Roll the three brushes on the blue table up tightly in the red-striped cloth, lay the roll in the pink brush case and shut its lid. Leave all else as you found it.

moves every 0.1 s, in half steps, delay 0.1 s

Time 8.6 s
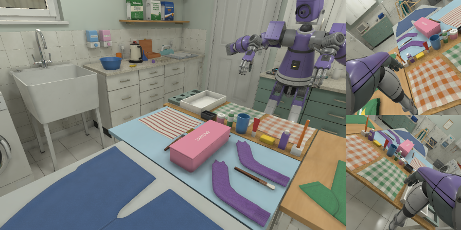C526 R632581587500600500438500421096t515488623i521606624m504606625r487607622e625556675 L684570494500600500562500579096t515512623i521394624m504394625r487393622e767554514

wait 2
B500498500
B500496500
B501494500
B501492501
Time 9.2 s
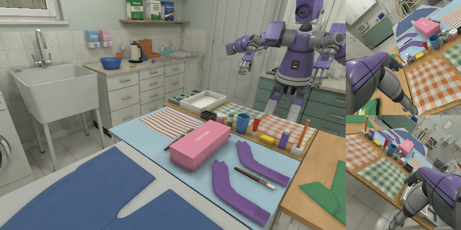C526 R631581587500600500438500421096t515488623i521606624m504606625r487607622e624556676 L683570494500600500562500579096t515512623i521394624m504394625r487393622e766554515

B501490501
B501488501
B502486500
B502484501
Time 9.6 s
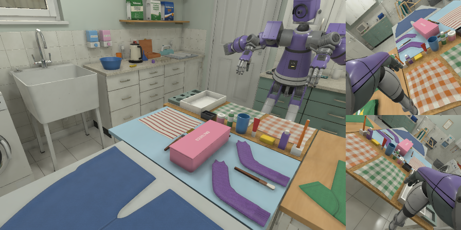C526 R627581590500600500439500421096t515488623i521606624m504606625r487607622e620556678 L679570497500600500562500579096t515512623i521394624m504394625r487393622e762554517

B502482501
B502480501
B503478501
B503477501
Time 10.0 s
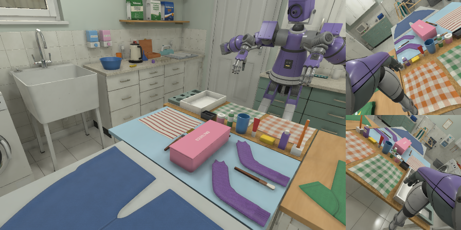C526 R620581594500600500439500421096t515488623i521606624m504606625r487607622e613556682 L673570501500600500561500579096t515512623i521394624m504394625r487393622e756554522

B503475501
B503474501
B503472502
B504470502
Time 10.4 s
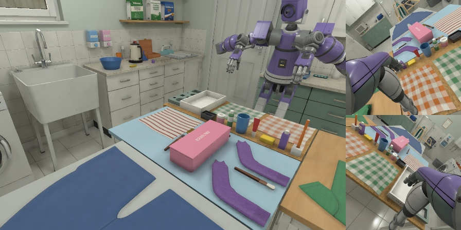C526 R611581599500600500439500421096t515488623i521606624m504606625r487607622e603556687 L664570506500600500561500579096t515512623i521394624m504394625r487393622e747554527

B504468501
B504468501
B504467502
B504466502
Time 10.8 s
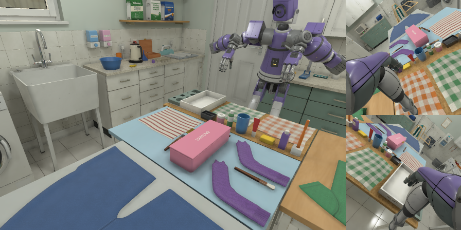C526 R599581605500600500439500420096t515488623i521606624m504606625r487607622e591556693 L652570513500600500561500579096t515512623i521394624m504394625r487393622e736554534

B504464502
B504462502
B504461502
B505460502
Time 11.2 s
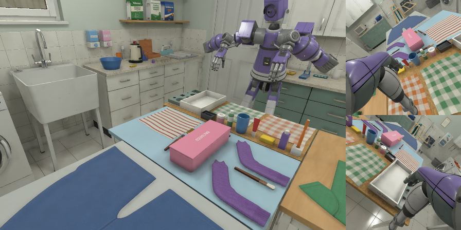C526 R586581612500600500440500420096t515488623i521606624m504606625r487607622e578556701 L640570521500600500560500580096t515512623i521394624m504394625r487393622e723554542

B505460502
B505460502
B505459502
B505458502
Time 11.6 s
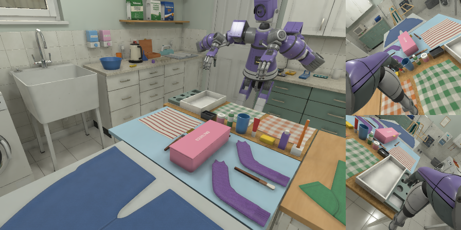C526 R572581620500600500440500420096t515488623i521606624m504606625r487607622e563556709 L626570528500600500560500580096t515512623i521394624m504394625r487393622e709554551

B505458502
B505458502
B505457502
B505457502
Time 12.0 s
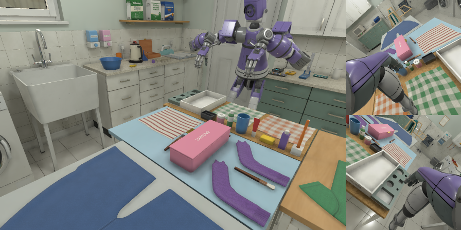C526 R557581628500600500441500419096t515488623i521606624m504606625r487607622e547556717 L612570537500600500559500581096t515512623i521394624m504394625r487393622e694554560

B505457502
B505458502
B505458502
B505458502
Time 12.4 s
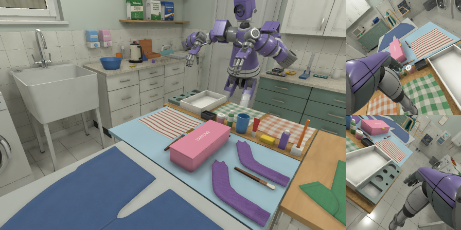C526 R541581637500600500441500419096t515488623i521606624m504606625r487607622e531556725 L597570546500600500559500581096t515512623i521394624m504394625r487393622e679554569

B505459502
B505458502
B505458502
B505459502
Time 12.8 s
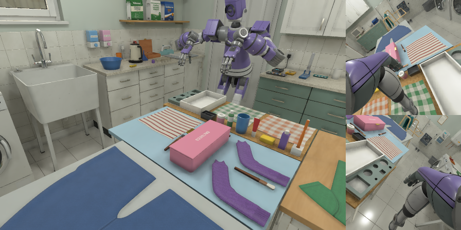C526 R526581645500600500442500419096t515488623i521606624m504606625r487607622e516556733 L582570554500600500558500581096t515512623i521394624m504394625r487393622e665554578

B504461502
B504462502
B504462502
B505464502
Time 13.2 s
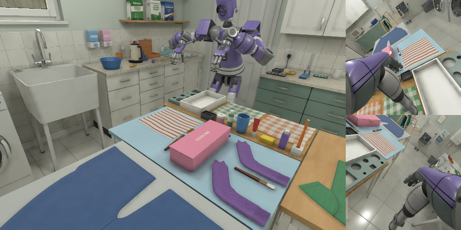C526 R512581652500600500442500418096t515488623i521606624m504606625r487607622e501556740 L569570562500600500558500582096t515512623i521394624m504394625r487393622e651554586

B505465502
B504465502
B504466502
B504468501
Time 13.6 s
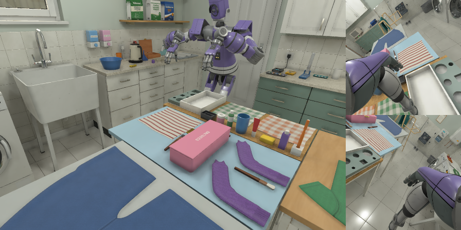C526 R499581658500600500443500418096t515488623i521606624m504606625r487607622e488556746 L557570568500600500557500582096t515512623i521394624m504394625r487393622e639554593

B504469501
B503471501
B503472502
B503474502
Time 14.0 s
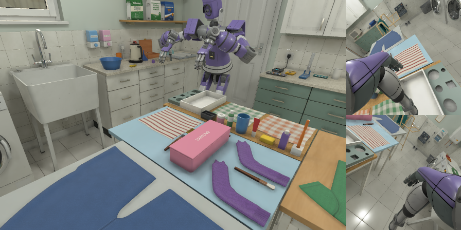C526 R489581664500600500443500418096t515488623i521606624m504606625r487607622e477556752 L546570574500600500557500582096t515512623i521394624m504394625r487393622e628554599

B503476501
B503477501
B502479501
B502481501
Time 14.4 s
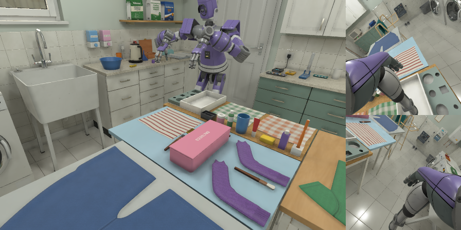C526 R480581668500600500443500418096t515488623i521606624m504606625r487607622e469556756 L538570578500600500557500582096t515512623i521394624m504394625r487393622e620554604

B502483501
B502485501
B502487501
B501489500
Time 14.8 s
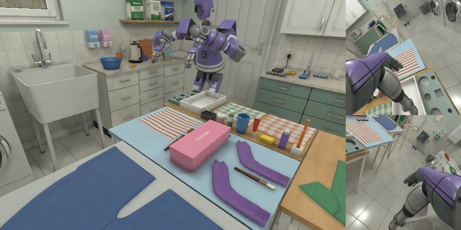C526 R475581671500600500444500417096t515488623i521606624m504606625r487607622e463556759 L533570581500600500557500582096t515512623i521394624m504394625r487393622e615554607

B501490500
B501492500
B501494501
hold
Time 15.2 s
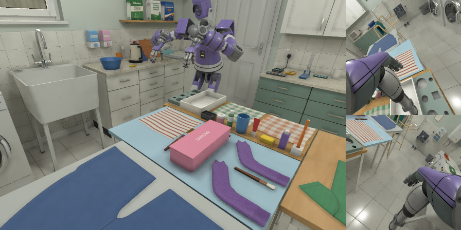C526 R472581672500600500444500417096t515488623i521606624m504606625r487607622e460556760 L530570583500600500557500582096t515512623i521394624m504394625r487393622e612554608

B500499500
B501499501
B502497503
B504494505
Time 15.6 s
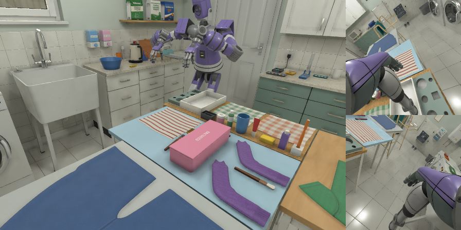C526 R471581672500600500444500417096t515488623i521606624m504606625r487607622e459556760 L530570583500600500556500583096t515512623i521394624m504394625r487393622e612554609

B506492507
B509490510
B510488512
B512486514
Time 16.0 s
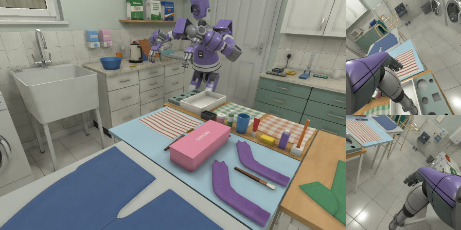C526 R468581669500600500446500416096t515488623i521606624m504606625r487607622e453556756 L529570581500600500554500584096t515512623i521394624m504394625r487393622e609554609

B514484516
B516482518
B517480520
B519478522
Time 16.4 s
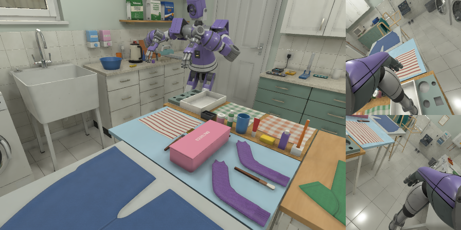C526 R461581662500600500450500413096t515488623i521606624m504606625r487607622e441556749 L526570578500600500550500587096t515512623i521394624m504394625r487393622e605554610

B520476523
B522475525
B523474527
B526471530
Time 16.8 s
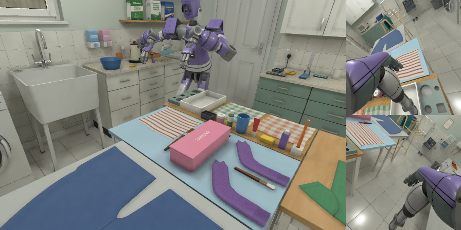C526 R452581652500600500457500410096t515488623i521606624m504606625r487607622e426556737 L523570573500600500543500590096t515512623i521394624m504394625r487393622e600554610

B527469531
B528468532
B530467534
B530466534
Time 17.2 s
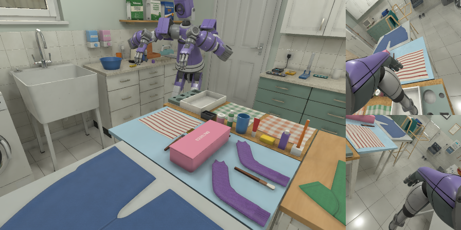C526 R441581638500600500465500406096t515488623i521606624m504606625r487607622e408556721 L519570566500600500535500594096t515512623i521394624m504394625r487393622e593554611

B531465535
B532464537
B534462539
B534462538
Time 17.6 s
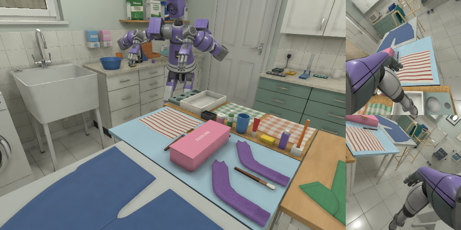C526 R431581622500600500476500403096t515488623i521606624m504606625r487607622e389556700 L516570558500600500525500597096t515512623i521394624m504394625r487393622e584554610

B535461539
B535461540
B536459542
B536460541
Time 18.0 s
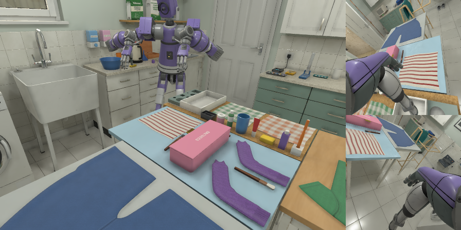C526 R421581602500600500487500401096t515488623i521606624m504606625r487607622e371556675 L514570549500600500513500599096t515512623i521394624m504394625r487393622e575554609

B537459542
B537460541
B537459542
B537459542
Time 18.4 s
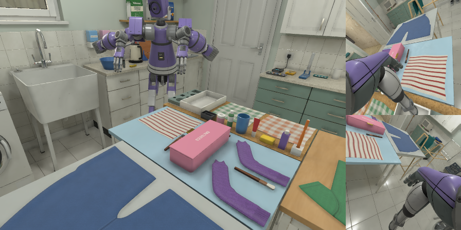C526 R414581580500600500499500400096t515488623i521606624m504606625r487607622e355556647 L513570539500600500501500600096t515512623i521394624m504394625r487393622e566554606

B536459542
B537459542
B536459541
B537459541
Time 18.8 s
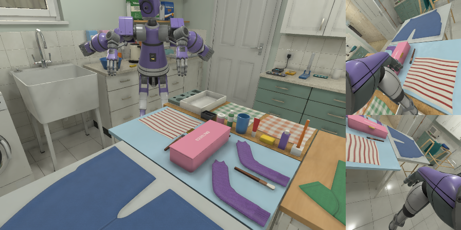C526 R410581559500600500511500401096t515488623i521606624m504606625r487607622e343556617 L512570529500600500489500599096t515512623i521394624m504394625r487393622e558554602

B535461540
B534462539
B533463538
B533463537
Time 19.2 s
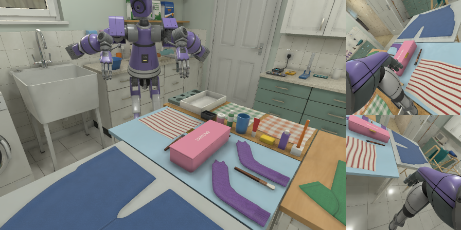C526 R408581537500600500523500403096t515488623i521606624m504606625r487607622e335556588 L513570520500600500478500597096t515512623i521394624m504394625r487393622e550554597

B532464537
B531465535
B530467533
B528468532
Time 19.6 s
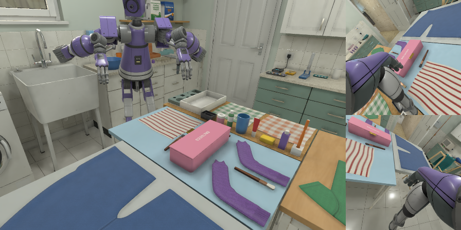C526 R408581518500600500532500405096t515488623i521606624m504606625r487607622e331556561 L515570511500600500468500595096t515512623i521394624m504394625r487393622e543554592

B527469532
B526470531
B525472529
B523474526
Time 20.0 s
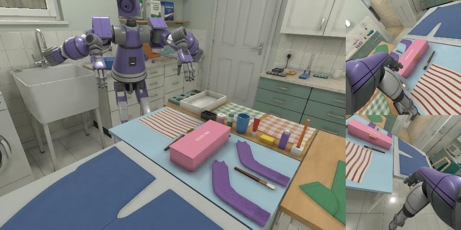C526 R411581502500600500541500409096t515488623i521606624m504606625r487607622e330556537 L517570504500600500459500591096t515512623i521394624m504394625r487393622e538554588

B522475524
B520476523
B518479522
B516481520
